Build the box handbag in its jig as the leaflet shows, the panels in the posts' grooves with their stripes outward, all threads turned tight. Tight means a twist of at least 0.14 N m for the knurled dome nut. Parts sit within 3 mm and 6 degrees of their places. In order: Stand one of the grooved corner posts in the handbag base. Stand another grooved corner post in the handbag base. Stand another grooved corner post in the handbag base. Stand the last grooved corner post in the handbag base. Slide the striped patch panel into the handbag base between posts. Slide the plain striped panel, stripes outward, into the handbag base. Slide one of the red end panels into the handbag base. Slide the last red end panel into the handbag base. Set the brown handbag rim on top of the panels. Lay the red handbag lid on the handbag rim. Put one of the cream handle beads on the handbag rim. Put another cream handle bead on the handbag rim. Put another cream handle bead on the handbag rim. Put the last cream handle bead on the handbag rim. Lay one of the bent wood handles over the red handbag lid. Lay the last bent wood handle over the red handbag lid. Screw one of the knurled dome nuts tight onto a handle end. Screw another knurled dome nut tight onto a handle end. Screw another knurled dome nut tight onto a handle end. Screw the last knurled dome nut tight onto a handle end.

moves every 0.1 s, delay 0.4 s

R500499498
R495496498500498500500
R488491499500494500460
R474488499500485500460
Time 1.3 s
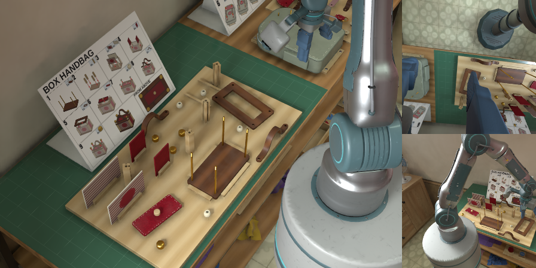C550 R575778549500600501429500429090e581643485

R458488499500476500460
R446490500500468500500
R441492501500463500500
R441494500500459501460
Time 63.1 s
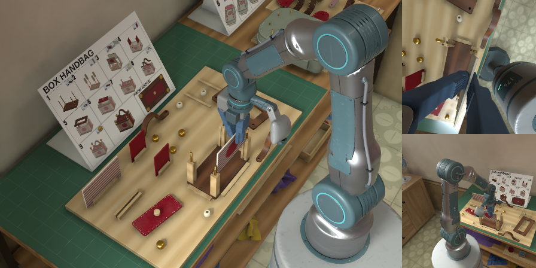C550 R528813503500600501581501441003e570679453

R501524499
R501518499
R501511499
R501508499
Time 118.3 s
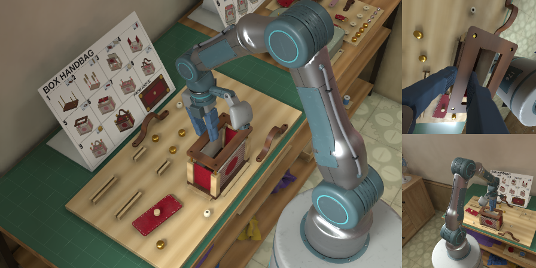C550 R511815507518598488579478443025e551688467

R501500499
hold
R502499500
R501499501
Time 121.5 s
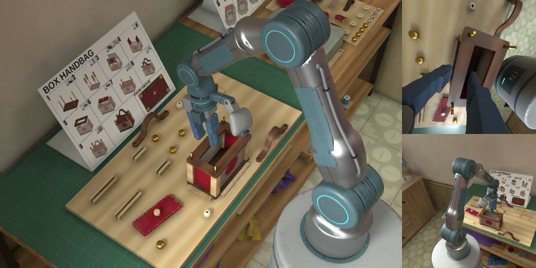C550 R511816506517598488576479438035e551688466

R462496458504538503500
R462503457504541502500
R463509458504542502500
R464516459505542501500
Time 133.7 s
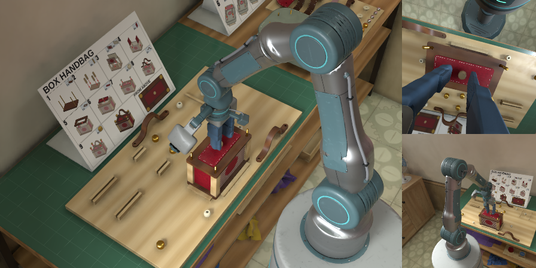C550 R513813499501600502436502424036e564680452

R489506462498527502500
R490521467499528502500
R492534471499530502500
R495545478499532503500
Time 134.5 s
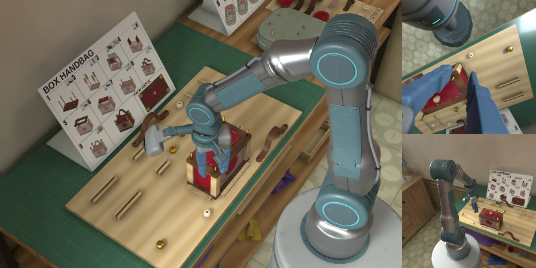C550 R504813470498600501400498490036e563679444

R502525499500510501500
R502512500500504501500
R502506500
R501502500
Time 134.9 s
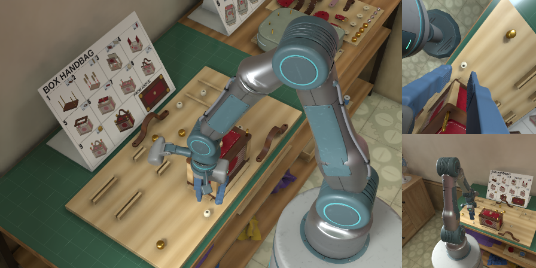C550 R502833466496600501405495529036e546686449

hold
hold
hold
hold
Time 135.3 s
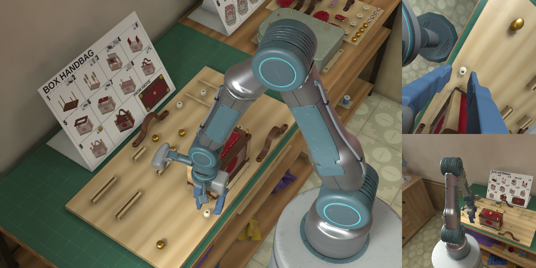C550 R503839466495600502406495535036e542688451

R501507500500500500489
R502515500
R502520500500501500500
R502517500
R503512499
R503507499
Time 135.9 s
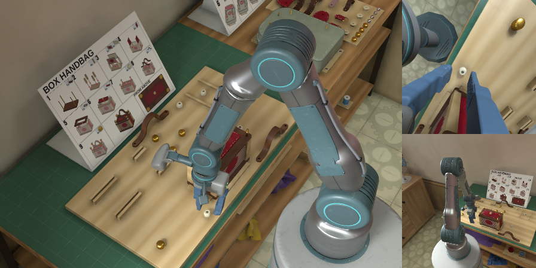C550 R503841466495600502406495535036e539690452

R503503499
hold
hold
R501499500500500500475
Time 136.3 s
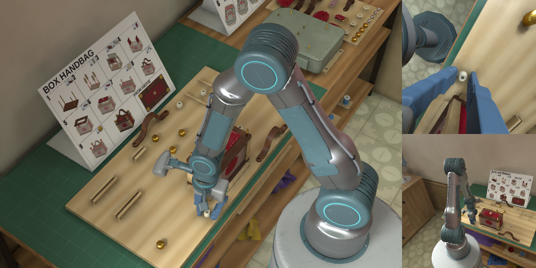C550 R503847466495600502407495535025e534693454

hold
hold
hold
hold
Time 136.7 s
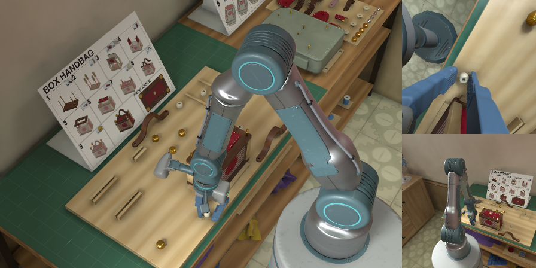C550 R504848466495600502407495535025e534693454

hold
R500493498500499501500
R498486495500498501500
R496474490500495500500
R495465488500491500500
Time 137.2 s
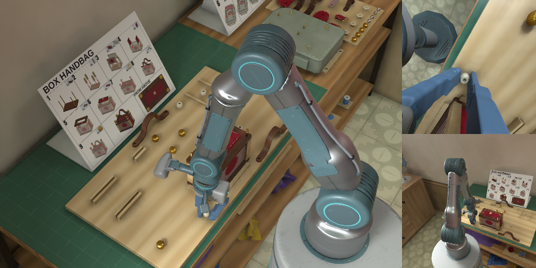C550 R503848466495600502407495535018e534693454

R496455492500488500500
R500450500500485500500
R504448511500484500500
R508449520500483500500
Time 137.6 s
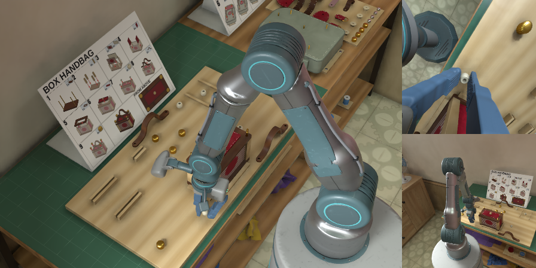C550 R502839463494600502404494529018e542688449

R512453528500483499500
R514458532500484499500
R514468532500487499500
R513478528500491500500
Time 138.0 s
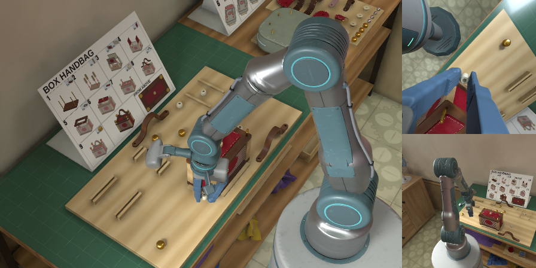C550 R503819466494600501400494508018e561680444

R509492520500494499500
R505503511
R502509505501499499500
R502510501
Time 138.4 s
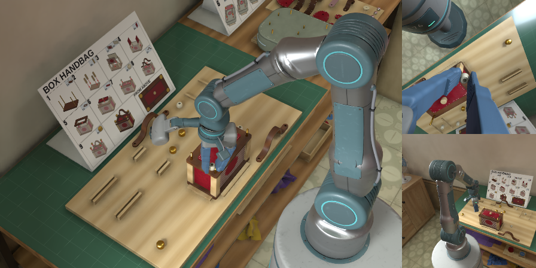C550 R508806478494600499401494489018e572677442

R502508500
R501506499
R501504500
R501502500
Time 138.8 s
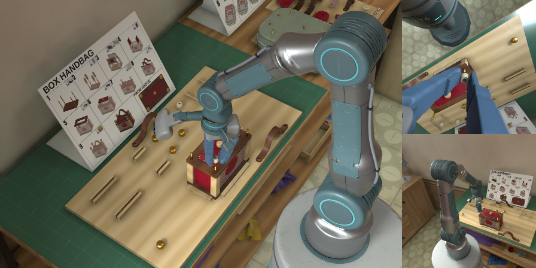C550 R509809481495600500401495486018e570678444

hold
R501499499
hold
hold
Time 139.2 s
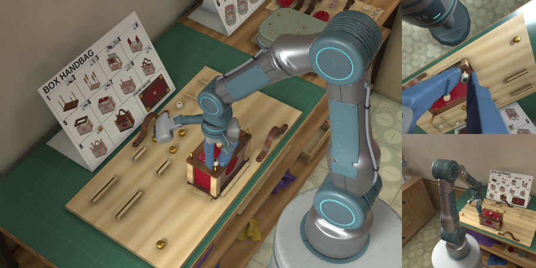C550 R509811481495600500401495486018e569678445

hold
R501503500501500501500
R501506500502500502500
R502507499
R501504499
R501502500
hold
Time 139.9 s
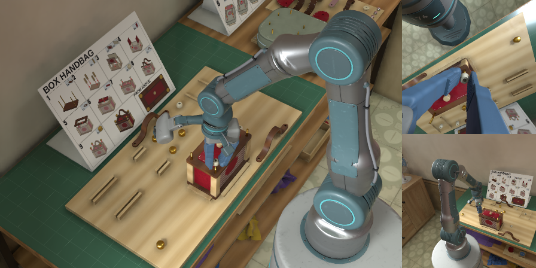C550 R509812481494600501401494486018e568678446

hold
hold
R501506499
R501512499
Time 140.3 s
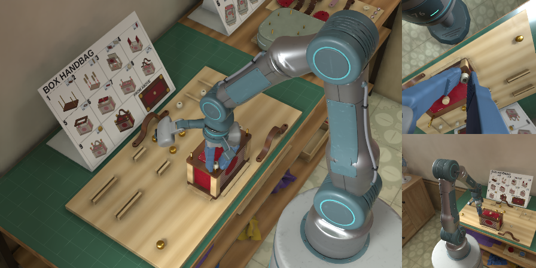C550 R509814481493600502401494486018e567679446

R501514499
R501511499
R501508500
R501506500
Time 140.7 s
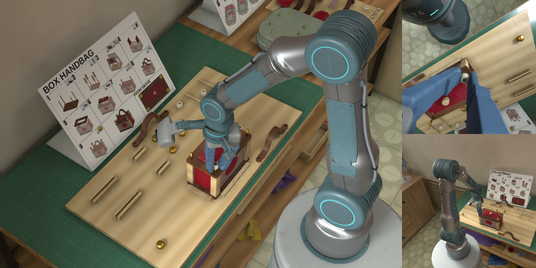C550 R509816481493600502401494486018e565679447

hold
R501500499
hold
hold
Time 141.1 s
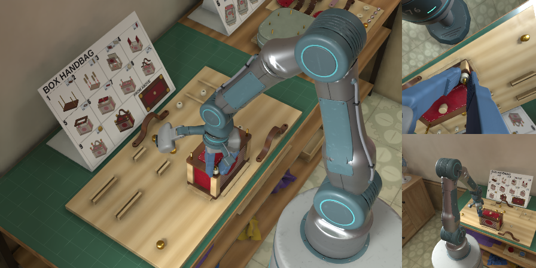C550 R509820481493600502401494486018e562680449

R501500499500500500510
R501500499500500501508
hold
R501500499500500500500
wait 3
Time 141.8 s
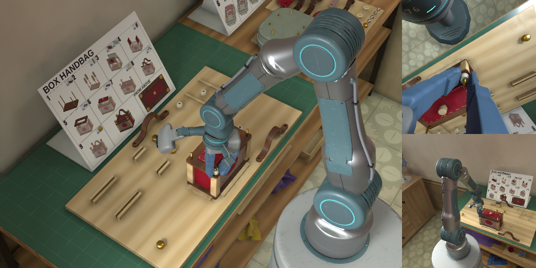C550 R509821481493600502401493486025e562680449

hold
R499494499
R498489499
R498482499
R500478500
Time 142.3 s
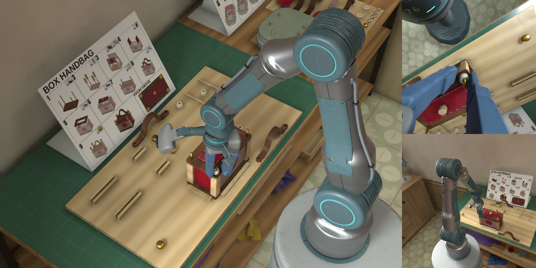C550 R509821481493600502401493486026e562680449

R501476501
R503476504500501500500
R505477514500502500500
R509477527500504500510
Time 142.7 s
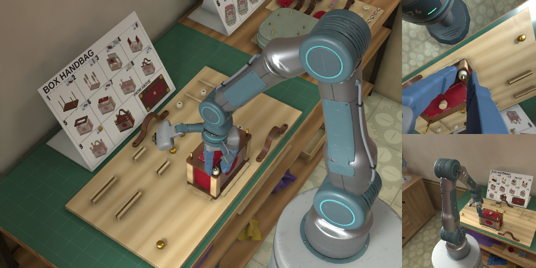C550 R509815481493600502401493486026e566679446

R513479540500506500500
R516481548500508500500
R518485553500509499500
R518490555500509499500
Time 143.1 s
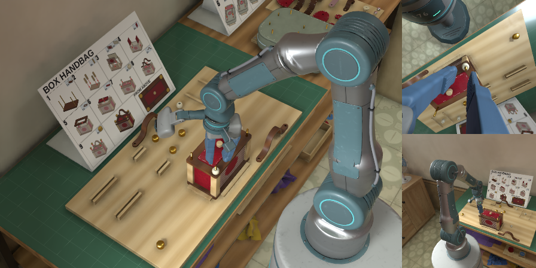C550 R510806486493600502401493489027e573678444

R518497555500510499500
R518503555500510499500
R518511553500511499500
R517519551501511499500
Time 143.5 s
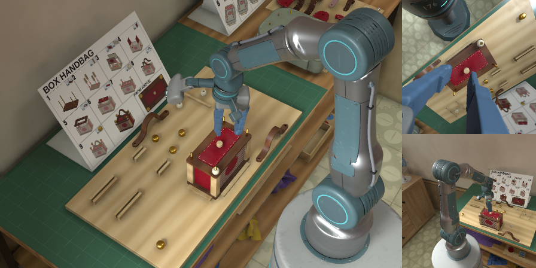C550 R517799506493600502400493500036e573678449

R515529546501511500500
R513538540501510500500
R510546531501509500500
R508551523501509499500
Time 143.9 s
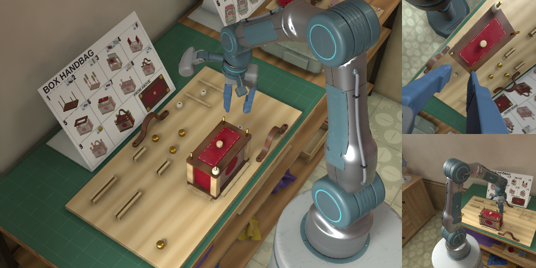C550 R525803528494600501401494515036e569682462

R505552515501508499500
R503549508501507500500
R501538503501505500500
R501526500501503500500
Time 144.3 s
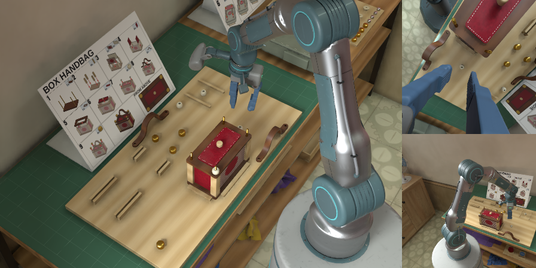C550 R529821542494600501404494528036e564690479

R500513499
R501506498
R500501499
R500500498500500500500
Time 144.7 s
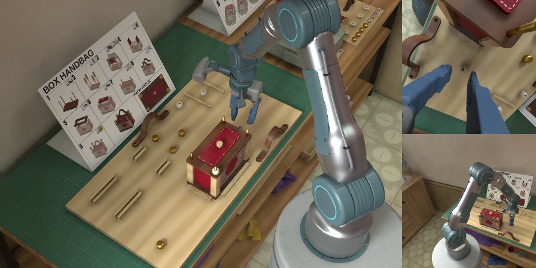C550 R530837545495600502406494535036e559698490

hold
hold
hold
hold
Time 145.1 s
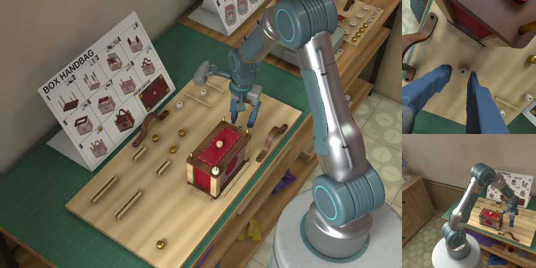C550 R530839544495600502406494535036e559698491

R501507499500500500489
R501515499
R501520499
R501517499
R502512498
R502507498
R502503498
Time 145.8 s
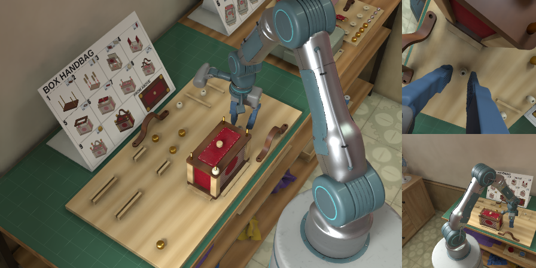C550 R530843544495600502406494535025e557701494

hold
hold
R500499499500500500475
hold
